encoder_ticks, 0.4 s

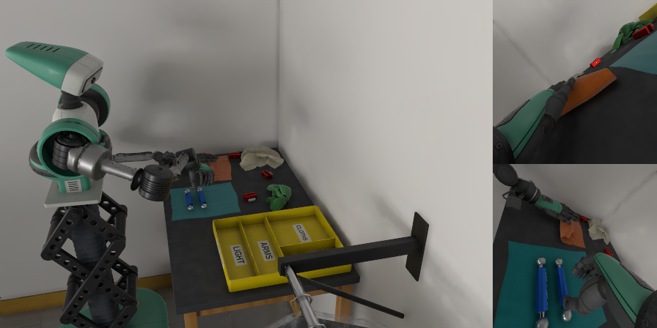R joints 75 29 -96 101 56 -45 28, 434 62 81, -1 1 -100, 57 82 0, 45, tips 15 17 124, 21 77 125, 4 77 125, -12 77 121, -27 80 109. L joints -17 17 10 101 40 -16 -22, 466 344 -17, 53 0 -85, -85 -1 -53, 29, tips 56 -104 74, 27 -144 97, 4 -154 102, -17 -145 97, -40 -123 85. Torso joints 344. Base. Camera 329 -1633 1069, 16 87 -47, 98 -19 -3
2898,2375,961,3201,2682,1532,2367,45,15,17,124,21,77,125,4,77,125,-12,77,121,-27,80,109,1849,2244,2164,3195,2508,1866,1796,29,56,-104,74,27,-144,97,4,-154,102,-17,-145,97,-40,-123,85,344,0,0,2048

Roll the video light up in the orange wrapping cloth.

2898,2374,961,3199,2684,1531,2366,45,15,17,124,21,77,125,4,77,125,-12,77,121,-27,80,109,1851,2243,2164,3190,2504,1864,1794,32,56,-102,77,27,-143,97,4,-154,102,-17,-145,97,-40,-122,85,344,0,0,2048
